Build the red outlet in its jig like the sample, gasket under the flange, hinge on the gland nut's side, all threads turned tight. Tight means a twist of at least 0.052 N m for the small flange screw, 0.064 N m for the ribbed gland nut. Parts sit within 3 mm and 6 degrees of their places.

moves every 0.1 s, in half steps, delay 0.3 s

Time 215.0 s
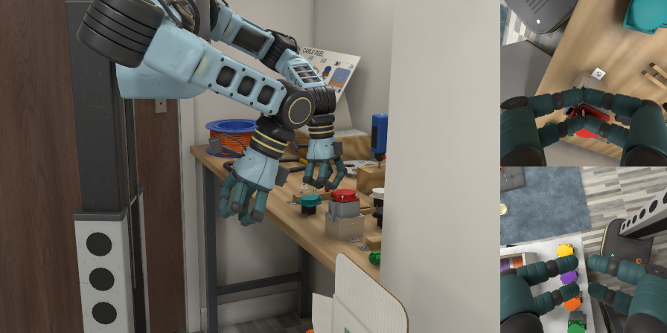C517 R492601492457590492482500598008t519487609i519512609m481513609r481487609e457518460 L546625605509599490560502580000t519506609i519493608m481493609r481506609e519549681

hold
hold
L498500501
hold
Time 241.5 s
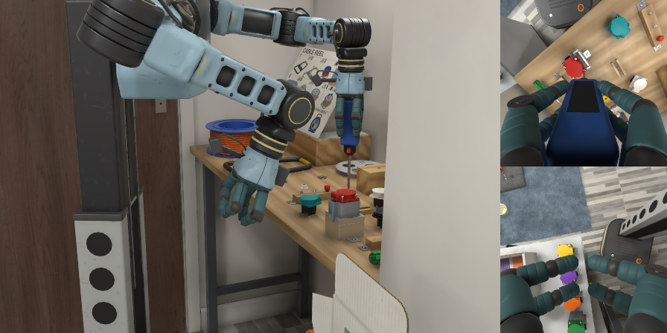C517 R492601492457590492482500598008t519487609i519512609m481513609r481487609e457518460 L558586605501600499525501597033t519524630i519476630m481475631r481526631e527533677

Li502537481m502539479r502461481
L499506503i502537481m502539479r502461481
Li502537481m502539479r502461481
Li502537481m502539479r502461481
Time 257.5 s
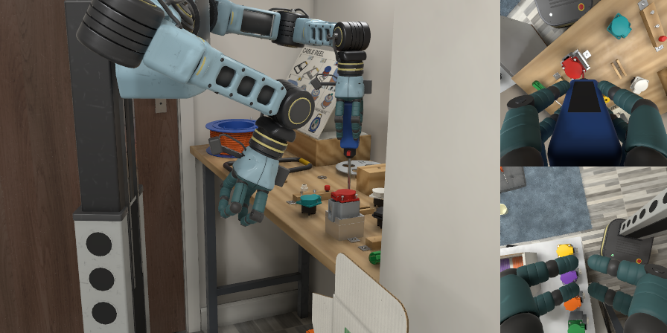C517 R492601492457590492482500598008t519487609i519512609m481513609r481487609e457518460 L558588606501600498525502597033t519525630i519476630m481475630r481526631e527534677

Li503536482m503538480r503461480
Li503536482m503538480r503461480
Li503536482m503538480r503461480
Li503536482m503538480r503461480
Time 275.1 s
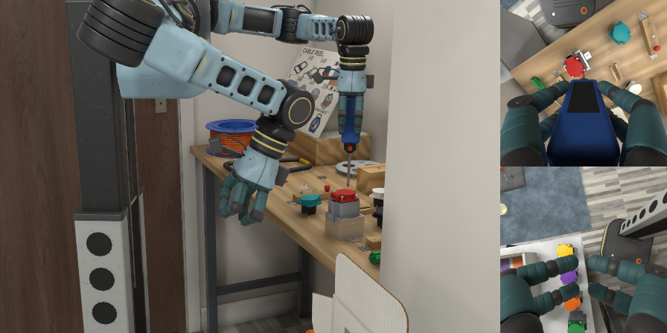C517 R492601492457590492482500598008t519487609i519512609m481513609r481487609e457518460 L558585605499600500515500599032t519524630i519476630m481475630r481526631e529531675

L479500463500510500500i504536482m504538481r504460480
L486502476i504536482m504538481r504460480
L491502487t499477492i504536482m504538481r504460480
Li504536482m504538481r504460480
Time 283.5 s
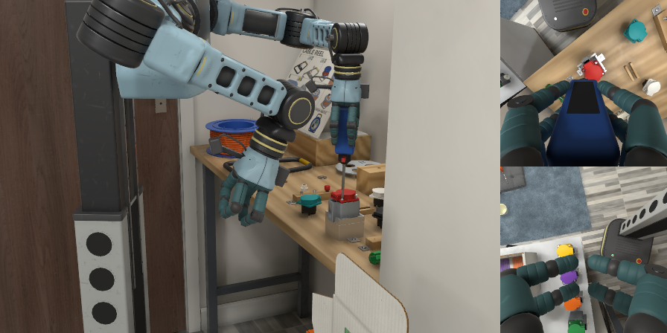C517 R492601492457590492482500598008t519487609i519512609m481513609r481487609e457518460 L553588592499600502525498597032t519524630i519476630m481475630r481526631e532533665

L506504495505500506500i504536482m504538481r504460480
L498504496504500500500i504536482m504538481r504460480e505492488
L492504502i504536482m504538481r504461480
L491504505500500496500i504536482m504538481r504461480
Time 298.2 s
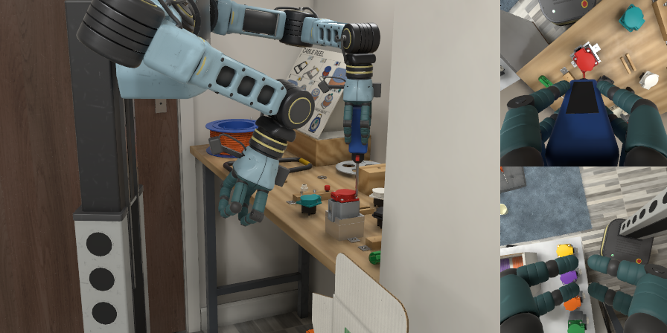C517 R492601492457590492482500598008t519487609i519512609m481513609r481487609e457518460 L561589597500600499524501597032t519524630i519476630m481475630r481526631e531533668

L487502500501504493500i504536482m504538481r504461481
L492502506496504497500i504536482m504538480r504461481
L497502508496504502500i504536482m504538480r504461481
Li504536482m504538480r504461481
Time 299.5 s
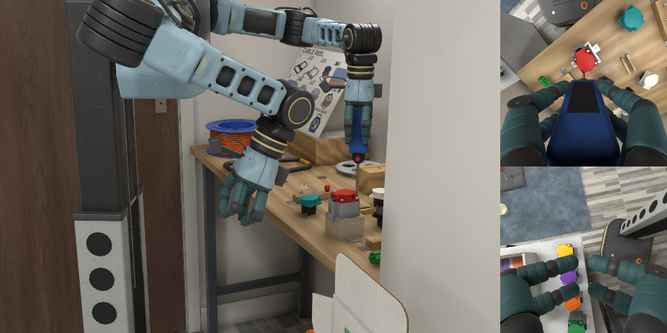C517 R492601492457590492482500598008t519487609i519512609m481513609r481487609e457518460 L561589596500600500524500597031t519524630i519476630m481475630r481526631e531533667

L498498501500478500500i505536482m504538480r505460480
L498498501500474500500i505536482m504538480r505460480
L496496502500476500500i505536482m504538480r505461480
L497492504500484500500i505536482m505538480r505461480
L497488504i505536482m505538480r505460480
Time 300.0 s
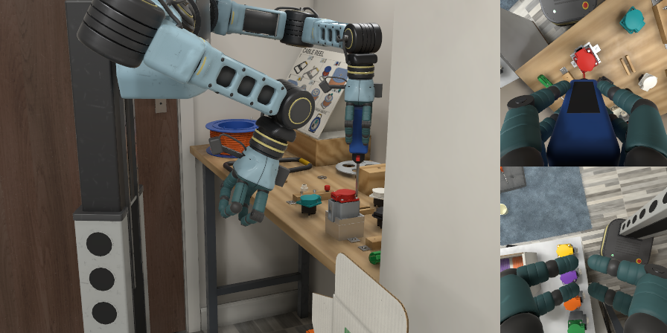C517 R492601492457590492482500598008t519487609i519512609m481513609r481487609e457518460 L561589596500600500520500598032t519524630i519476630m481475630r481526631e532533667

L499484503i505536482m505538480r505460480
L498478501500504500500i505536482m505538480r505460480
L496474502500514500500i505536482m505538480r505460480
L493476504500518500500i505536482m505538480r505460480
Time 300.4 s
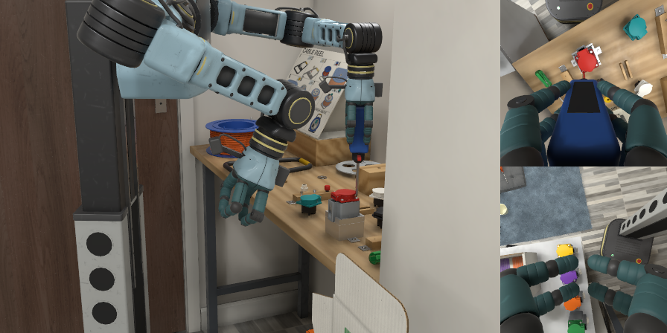C517 R492601492457590492482500598008t519487609i519512609m481513609r481487609e457518460 L561588596499600500509500600032t519524630i519476630m481475630r481526631e531533666

L488482508500516500500i505536482m505538480r505460480
L478488514500512500500i505536482m505538480r505460480e496490515
L462492522500512500500i505536482m505538480r505460480e493490526
L452494524500512500500i505536482m505538480r505460480
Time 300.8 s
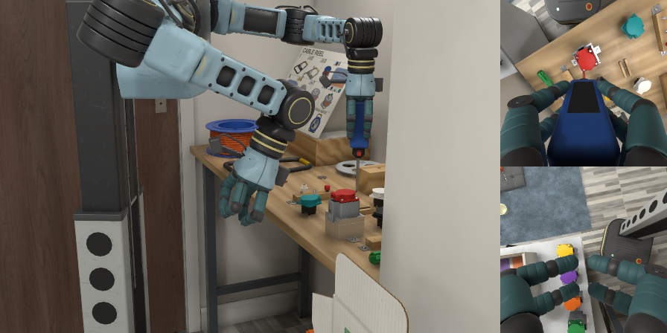C517 R492601492457590492482500598008t519487609i519512609m481513609r481487609e457518460 L561586596499600500513500599032t519524630i519476630m481475630r481526631e532531667

L448498526500512500500i505536482m505538480r505460480
L455500523500510500500i505536482m505538480r505460480
L468502516i505536482m505538480r505460480
Li505536482m505538480r505460480
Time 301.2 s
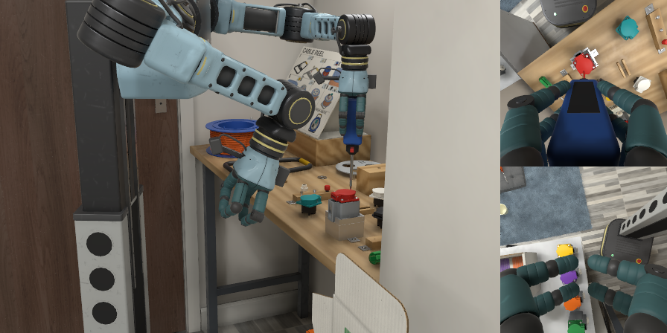C517 R492601492457590492482500598008t519487609i519512609m481513609r481487609e457518460 L557584598500600500521500598032t519524630i519476630m481475630r481526631e531530670

L491500505i505536482m505538480r505460480
Li505536482m505538480r505460480
Li505536482m505538480r505460480
Li505536482m505538480r505460480
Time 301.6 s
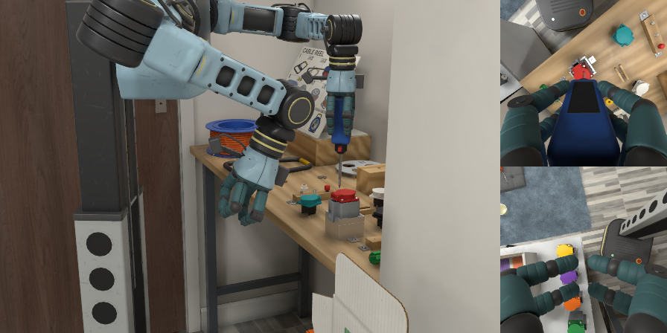C517 R492601492457590492482500598008t519487609i519512609m481513609r481487609e457518460 L552584601500600500525500597032t519524630i519476630m481475630r481526631e529530674

Li505536482m505538480r505460480
Li505536482m505538480r505460480
L496498504i505536482m505538480r505460480
L491498505i505536482m505538480r505460480
L488500506i505536482m505538480r505460480
L486502507i505536482m505538480r505460480
L488504506i505536482m505538480r505460480
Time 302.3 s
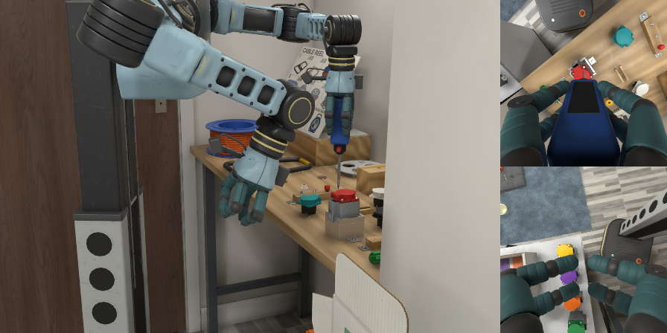C517 R492601492457590492482500598008t519487609i519512609m481513609r481487609e457518460 L551585601500600501525500597032t519524630i519476630m481475630r481526631e529530674

L491504505i505536482m505538480r505460480
Li505536482m505538480r505460480
L497502504i505536482m505538480r505460480
Li505536482m505538480r505460480
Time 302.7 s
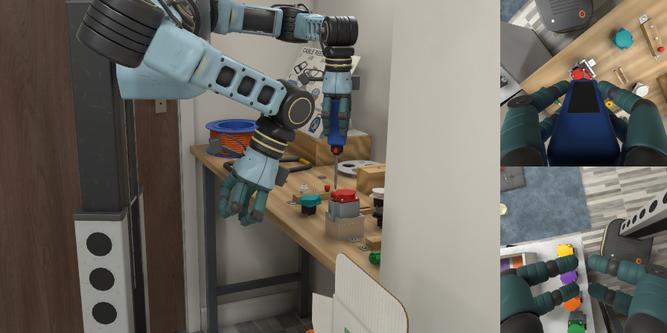C517 R492601492457590492482500598008t519487609i519512609m481513609r481487609e457518460 L550585602500600500525500597032t519524630i519476630m481475630r481526631e529531675

Li505536482m505538480r505460480
Li505536482m505538480r505460480
Li505536482m505538480r505460480
Li505536482m505538480r505460480
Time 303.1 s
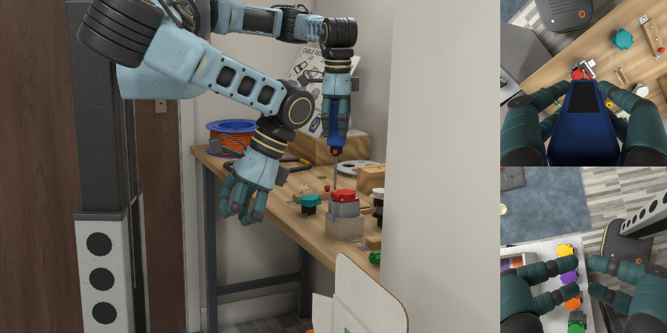C517 R492601492457590492482500598008t519487609i519512609m481513609r481487609e457518460 L549586602500600501525500597032t519524630i519476630m481475630r481526631e528531675

Li505536482m505538480r505460480
L496498502i505536482m505538480r505460480
L496502502i505536482m505538480r505460480
L496506502i505536482m505538480r505460480
L498506501i505536482m505538480r505460480
Li505536482m505538480r505460480
L498506501i505536482m505538480r505460480
Li505536482m505538480r505460480
Li505536482m505538480r505460480
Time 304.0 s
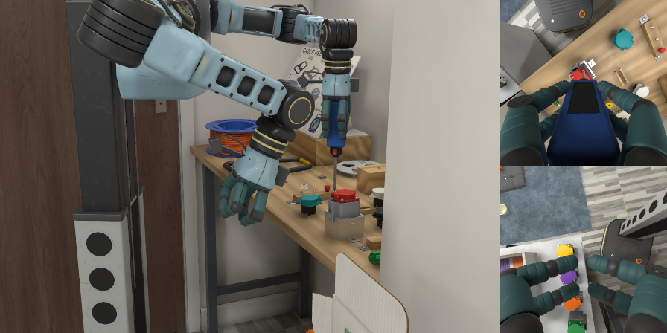C517 R492601492457590492482500598008t519487609i519512609m481513609r481487609e457518460 L549587602500600501525500597031t519524630i519476630m481475630r481526631e528531675

Li505536482m505538480r505460480
Li505536482m505538480r505460480
Li505536482m505538480r505460480
Li505536482m505538480r505460480
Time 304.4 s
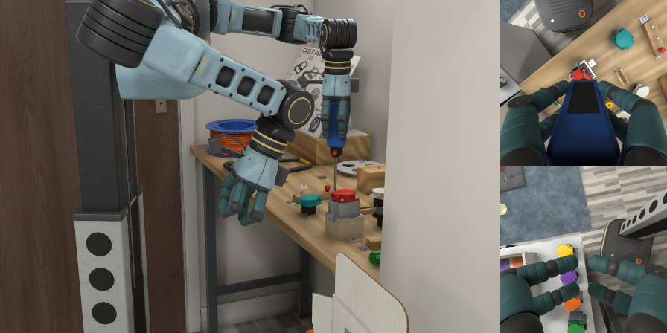C517 R492601492457590492482500598008t519487609i519512609m481513609r481487609e457518460 L549587602500600501525499597031t519524630i519476630m481475630r481526631e529531675

Li505536482m505538480r505460480
Li505536482m505538480r505460480
Li505536482m505538480r505460480
Li505536482m505538480r505460480
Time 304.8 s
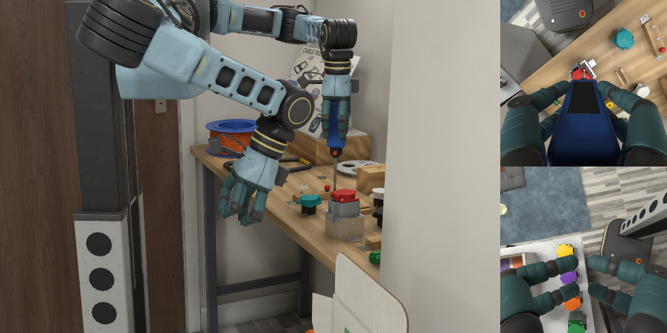C517 R492601492457590492482500598008t519487609i519512609m481513609r481487609e457518460 L549587601500600500525500597031t519524630i519476630m481475630r481526631e529532675

Li505536482m505538480r505460480
Li505536482m505538480r505460480
Li505536482m505538480r505460480
Li505536482m505538480r505460480
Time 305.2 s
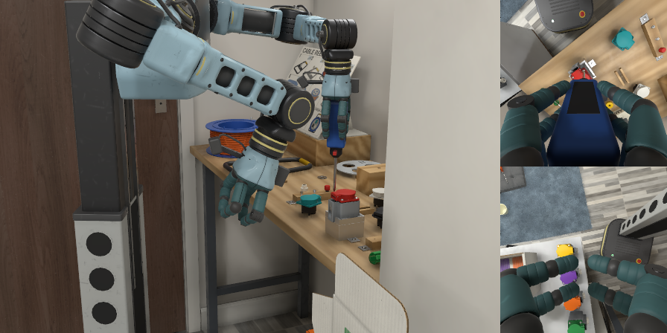C517 R492601492457590492482500598008t519487609i519512609m481513609r481487609e457518460 L549587602500600501525500597031t519524630i519476630m481475630r481526631e529532675

L496504502i505536482m505538480r505460480
Li505536482m505538480r505460480
L496506504i505536482m505538480r505460480
Li505536482m505538480r505460480
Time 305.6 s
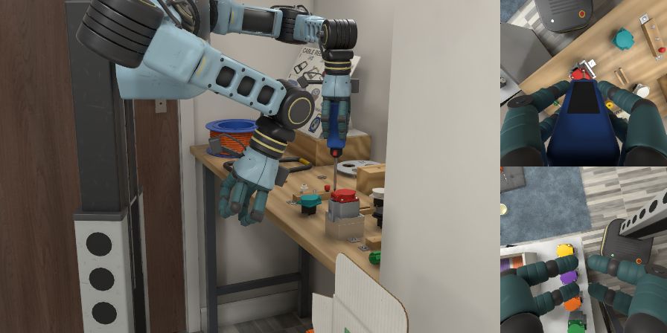C517 R492601492457590492482500598008t519487609i519512609m481513609r481487609e457518460 L549587602500600501525499597031t519524630i519476630m481475630r481526631e529532675

Li505536482m505538480r505460480
L499506503i505536482m505538480r505460480
Li505536482m505538480r505460480
Li505536482m505538480r505460480
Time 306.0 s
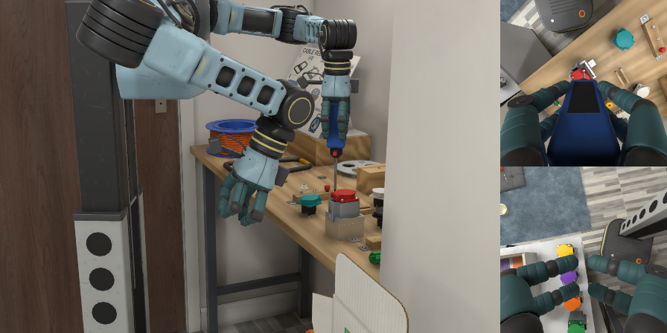C517 R492601492457590492482500598008t519487609i519512609m481513609r481487609e457518460 L549587602500600501525499597031t519524630i519476630m481475630r481526631e528532675

Li505536482m505538480r505460480
L498506501i505536482m505538480r505460480
Li505536482m505538480r505460480
L496506502i505536482m505538480r505460480
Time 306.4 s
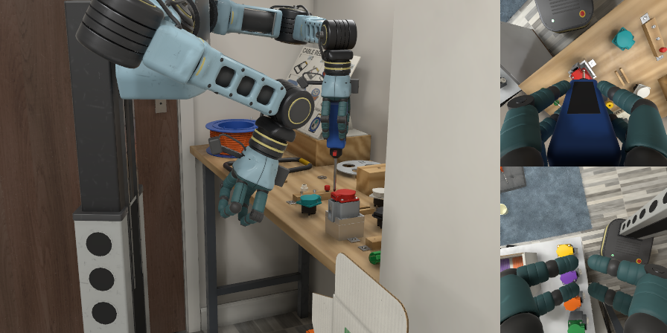C517 R492601492457590492482500598008t519487609i519512609m481513609r481487609e457518460 L549587602500600500525500597031t519524630i519476630m481475630r481526631e528532675

Li505536482m505538480r505460480
Li505536482m505538480r505460480
L496506504i505536482m505538480r505460480
Li505536482m505538480r505460480
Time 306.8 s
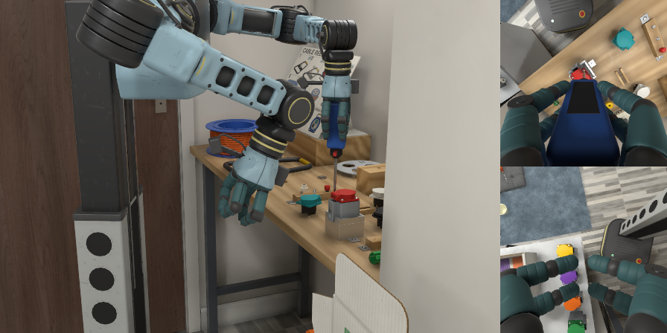C517 R492601492457590492482500598008t519487609i519512609m481513609r481487609e457518460 L549587602500600501525499597031t519524630i519476630m481475630r481526631e529532675

Li505536482m505538480r505460480
L498506505i505536482m505538480r505460480
Li505536482m505538480r505460480
L500506504i505536482m505538480r505460480
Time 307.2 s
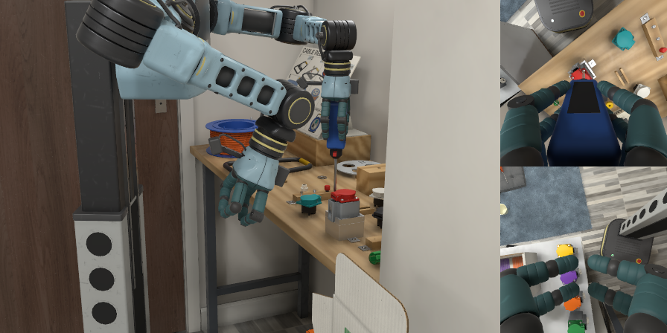C517 R492601492457590492482500598008t519487609i519512609m481513609r481487609e457518460 L549587602500600501525500597031t519524630i519476630m481475630r481526631e528532675

Li505536482m505538480r505460480
L501506502i505536482m505538480r505460480
Li505536482m505538480r505460480
Li505536482m505538480r505460480
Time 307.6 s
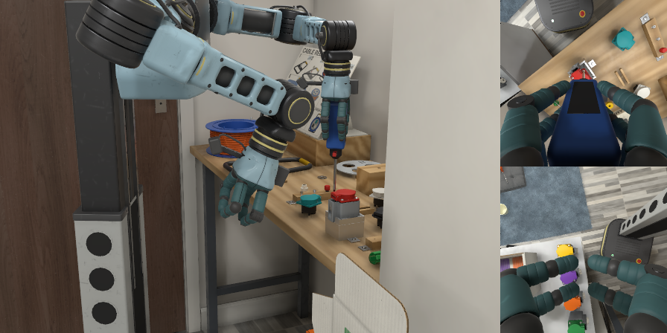C517 R492601492457590492482500598008t519487609i519512609m481513609r481487609e457518460 L549588602500600500525500597031t519524630i519476630m481475630r481526631e528532675

L498506501i505536482m505538480r505460480
L499506498501500502500i505536482m505538480r505460480
L500506496503500505500i505536482m505538480r505460480
L497506495504500503500i505536482m505538480r505460480
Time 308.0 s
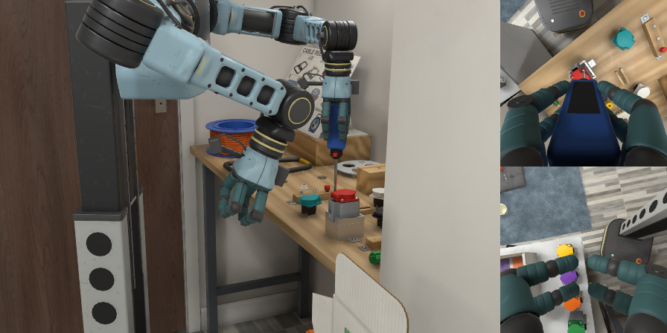C517 R492601492457590492482500598008t519487609i519512609m481513609r481487609e457518460 L550588602500600500525500597031t519524630i519476630m481475630r481526631e528532675

L492506497503500496500i505536482m505538480r505460480
L488506504499500494500i505536482m505538480r505460480
L491506513493500495500i505536482m505538480r505460480
L499506516491500500500i505536482m505538480r505460480
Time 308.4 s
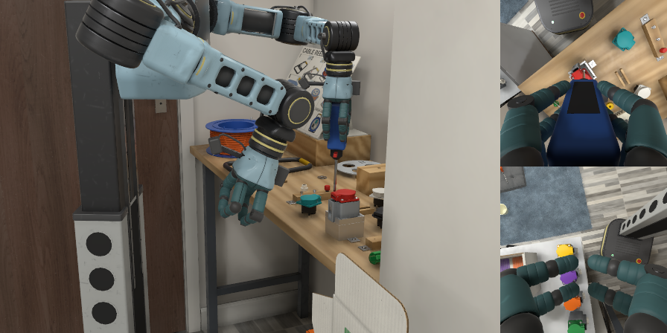C517 R491601492457590492482500598008t519487609i519512609m481513609r481487609e457518460 L550588601498600501525499597031t519524630i519476630m481475630r481526631e529532674

L510506511495500507500i505536482m505538480r505460480
L510506502502500508500i505536482m505538480r505460480
L501506493508500503500i505536482m505538480r505460480
L490506494507500496500i505536482m505538480r505460480
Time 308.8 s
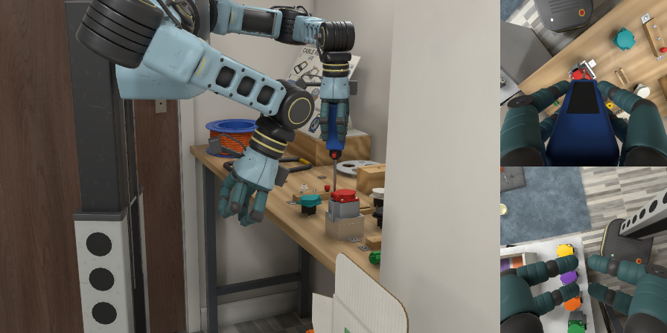C517 R491601492457590492482500598008t519487609i519512609m481513609r481487609e457518460 L549588602501600500525500597031t519524630i519476630m481475630r481526631e528532676

L483506502500500491500i505536482m505538480r505460480
L488506511495500494500i505536482m505538480r505460480
L498506514492500502500i505536482m505538480r505460480
L507506510495500507500i505536482m505538480r505460480
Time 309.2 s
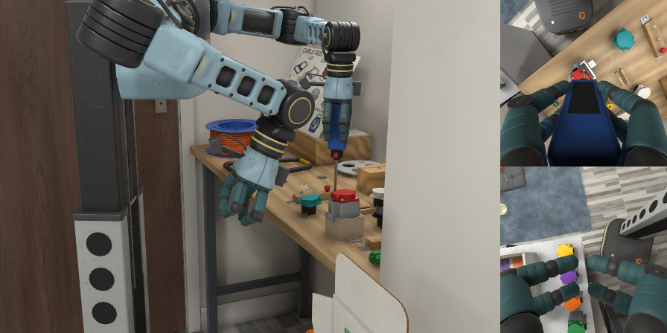C517 R492601492457590492482500598008t519487609i519512609m481513609r481487609e457518460 L550588601499600502525499597031t519524630i519476630m481475630r481526631e529532674

L509506495505500509500i505536482m505538480r505460480
L504506489508500503500i505536482m505538480r505460480
L491506491509500495500i505536482m505538480r505460480
L487504502501500493500i505536482m505538480r505460480
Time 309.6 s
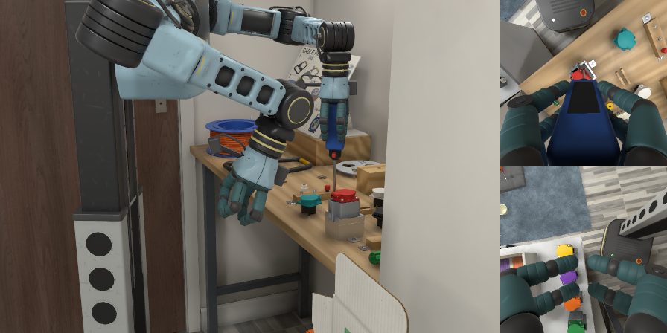C517 R491601492457590492482500598008t519487609i519512609m481513609r481487609e457518460 L549588602500600499525501597031t519524630i519476630m481475630r481526631e528532676

L488504513493500495500i505536482m505538480r505460480
L496504515490500498500i505536482m505538480r505460480
L502504508495500503500i505536482m505538480r505460480
L502504499502500504500i505536482m505538480r505460480
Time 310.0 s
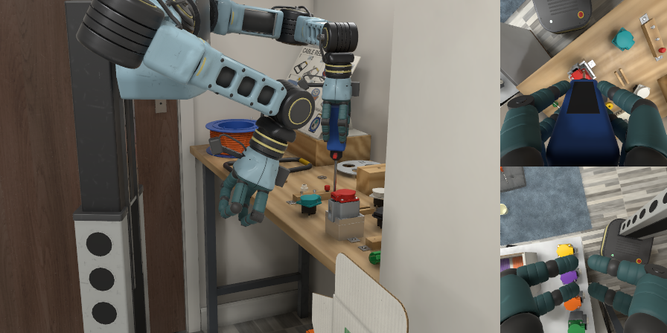C517 R492601492457590492482500598008t519487609i519512609m481513609r481487609e457518460 L549588601500600502525498597031t519524630i519476630m481475630r481526631e529532674

Li505536482m505538480r505460480
Li505536482m505538480r505460480
Li505536482m505538480r505460480
Li505536482m505538480r505460480
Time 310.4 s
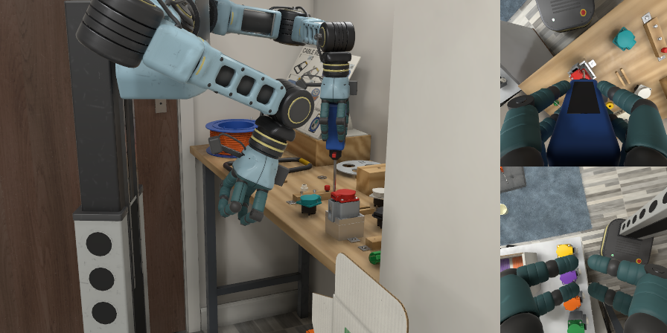C517 R491601493457590492482500598008t519487609i519512609m481513609r481487609e457518460 L549588602500600499525501597031t519524630i519476630m481475630r481526631e528532676

Li505536482m505538480r505460480
Li505536482m505538480r505460480
Li505536482m505538480r505460480
L499504503498502501500i505536482m505538481r505460480
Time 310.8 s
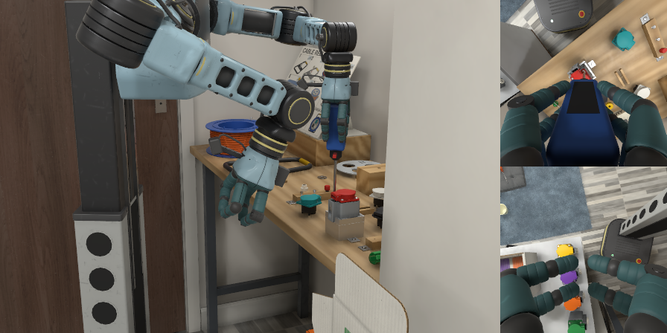C517 R492601492457590492482500598008t519487609i519512609m481513609r481487609e457518460 L549588602500600501525499597031t519524630i519476630m481475630r481526631e528532675

L503504505496500504500i505536482m505538480r505460480
L504504503i505536482m505538480r505460480
L503504496502500504500i505536482m505538480r505460480
L497504490506500499500i505536482m505538480r505460480
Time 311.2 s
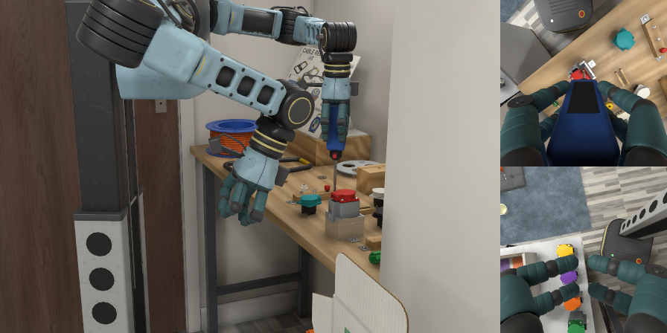C517 R492601492457590492482500598008t519487609i519512609m481513609r481487609e457518460 L549588602500600501525499597031t519524630i519476630m481475630r481526631e528532675

L489506492505500493500i505536482m505538480r505460480
L488506499498500492500i505536482m505538480r505460480
L493504513491500496500i505536482m505538480r505460480
L502504517490500503500i505536482m505538480r505460480
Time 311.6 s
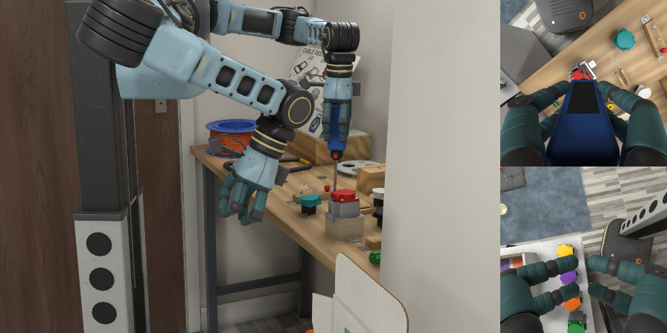C517 R492601492457590492482500598008t519487609i519512609m481513609r481487609e457518460 L550588601498600501525499597031t519524630i519476630m481475630r481526631e529532674

L510504511496500509500i505536482m505538480r505460480
L509506500502500508500i505536482m505538480r505460480
L498506492507500501500i505536482m505538481r505460480
L487506493506500495500i505535482m505538481r505460480
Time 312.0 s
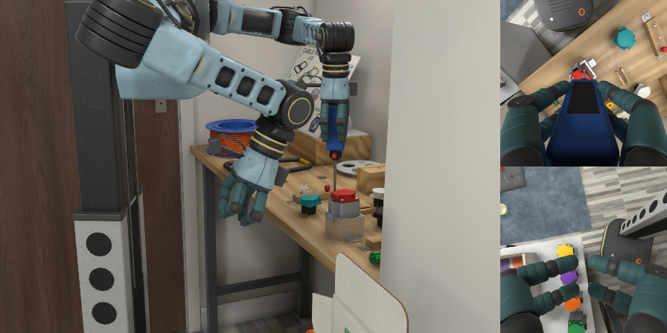C517 R491601492457590492482500598008t519487609i519512609m481513609r481487609e457518460 L549588602501600500525500597031t519524630i519476630m481475630r481526631e528532676

L483506502500500491500i505535482m505538480r505460480
L489506510493500495500i505535482m505538480r505460480
L502504513491500505500i505535482m505538480r505460480
L510504506496500509500i505535482m505538480r505460480
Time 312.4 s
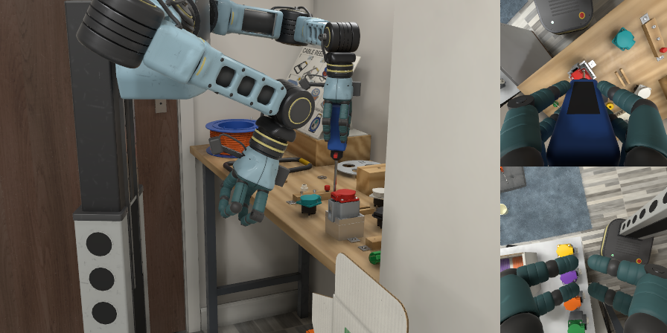C517 R492601492457590492482500598008t519487609i519512609m481513609r481487609e457518460 L550588601499600502525499597031t519524630i519476630m481475630r481526631e529532674

L509504495504500507500i505535482m505538480r505460480
L502504490509500500500i505535482m505538480r505460480
L488506495506500495500i505535482m505538480r505460480
L485506501501500493500i505535482m505538480r505460480
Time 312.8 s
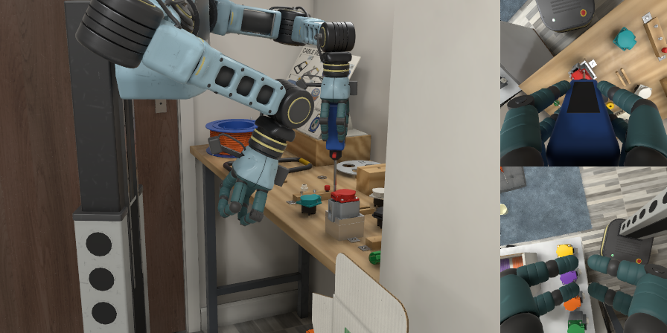C517 R491601493457590492482500598008t519487609i519512609m481513609r481487609e457518460 L549588602499600499525501597031t519524630i519476630m481475630r481526631e528533676

L490504507496500497500i505535482m505538480r505460480
L499502507496500502500i505535482m505538480r505460479
Li505535482m505538480r505461480
Lt498478492i505536482m505538480r505461480
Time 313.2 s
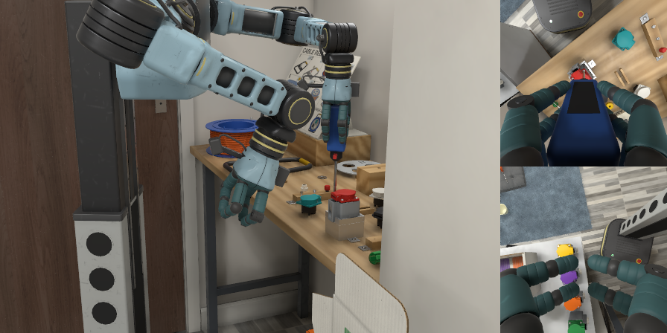C517 R492601492457590492482500598008t519487609i519512609m481513609r481487609e457518460 L549589601499600502525498597031t519524630i519476630m481475630r481526631e529532674

Li505536482m505538480r505461480
Li505536482m505538480r505461480
Li505536482m505538480r505460480
Li505536482m505538481r505460480
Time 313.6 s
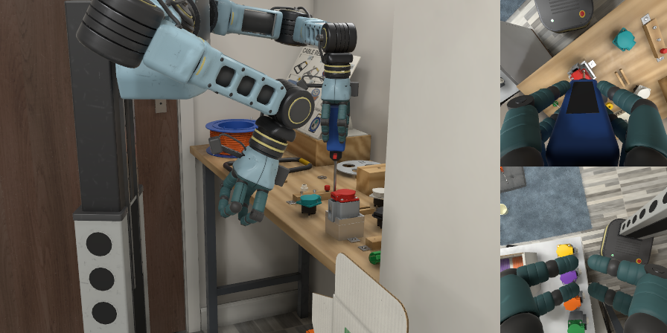C517 R492601492457590492482500598008t519487609i519512609m481513609r481487609e457518460 L549589601500600501524499597031t519524630i519476630m481475630r481526631e528533675

L499500503i505536482m505538481r505460480
L499498503i505536482m505538480r505460480
L499498503498500501500i505536482m505538480r505460480
L497498504498490501500i505536482m505538480r505460480
L496498502500482500500i505536482m505538481r505460480
L496498502499476498500i505536482m505538480r505460480
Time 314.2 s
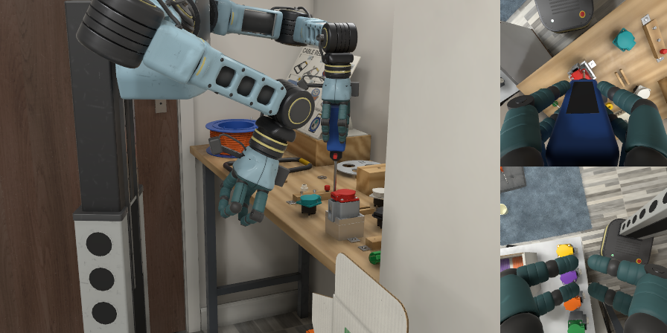C517 R492601492457590492482500598008t519487609i519512609m481513609r481487609e457518460 L549589601499600501524499597032t518524630i519476630m481475630r481526631e529533675

L498496501499476498500i505535482m505538480r505460480e502492499
L498494501t499477492i505535482m505538480r505460480
L498490501i505535482m505538480r505460480
L496484502i505535482m505538480r505461480
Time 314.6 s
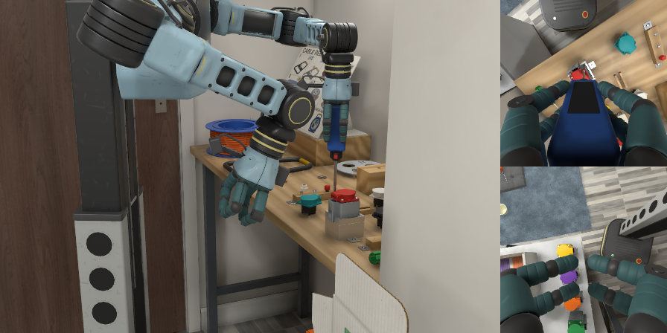C517 R492601492457590492482500598008t519487609i519512609m481513609r481487609e457518460 L549589601499600501515499599032t518524630i519477630m481475630r481526631e528533675

L497478504500504500500i505535482m505538480r505460479
L497474504500512500500i505535482m505538480r505460479
L499470503500518500500i505535482m505538480r505460479
L499470503i505535482m505538480r505461479
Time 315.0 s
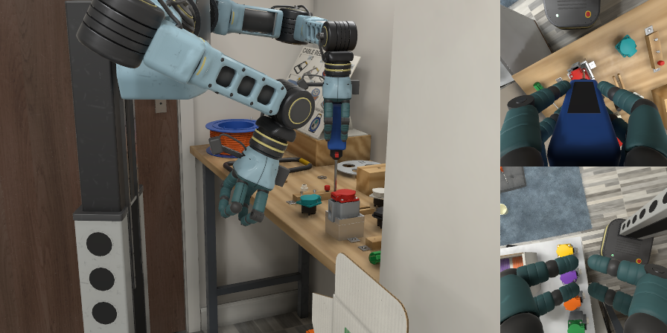C517 R492601492457590492482500598008t519487609i519512609m481513609r481487609e457518460 L549588601500600500509500600032t518524630i519477630m481475630r481526631e529532675

L504468512500506500500i505535482m505538480r505461479
L510464529500496500500i505535482m505538480r505460479
L523464551500490500500i505535482m505538480r505461480
L539472577500482500500i505535482m505538480r505461480
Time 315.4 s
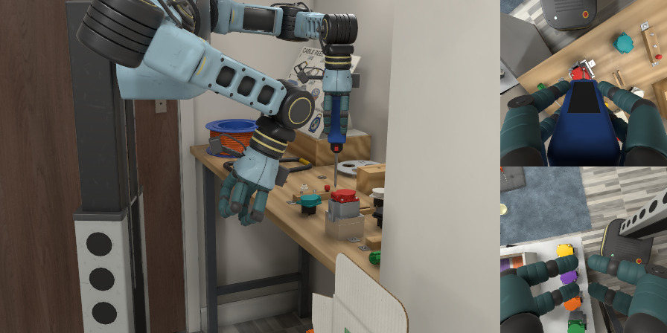C517 R492601492457590492482500598008t519487609i519512609m481513609r481487609e457518460 L549584601499600500517500599032t518524630i519477630m481475630r481526631e529530675

L551482600500478500500i505535482m505538480r505461480
L558494614500474500500i505535482m505538480r505461479
L561500621500474500500i505535482m505538480r505461479
L562504623500474500500i505535482m505538480r505461479
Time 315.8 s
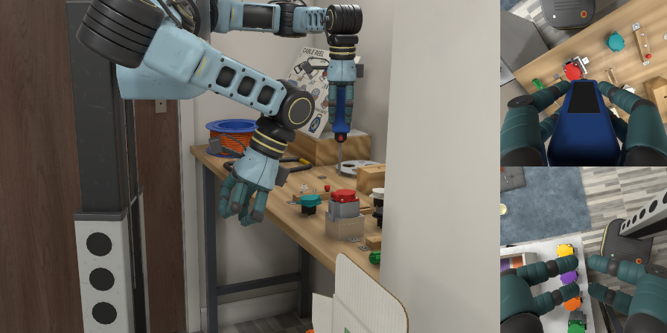C517 R492601492457590492482500598008t519487609i519512609m481513609r481487609e457518460 L552579607499600500513500599032t518524630i519477630m481475630r481526631e527528679

L563506625502474499500i505535482m505538480r505461480
L563508625501474497500i505535482m505538480r505461480
L566510626501474497500i505535482m505538480r505461480
L566512626501476497500i505535482m505538480r505461480
